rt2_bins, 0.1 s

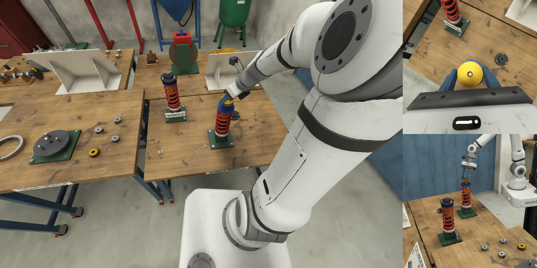R 521 59 324, 33 33 -88, 70 -71 0, 59. Camera -4 153 784, 58 2 -82, 4 -100 0

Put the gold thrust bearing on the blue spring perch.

0 128 128 123 128 128 128 155
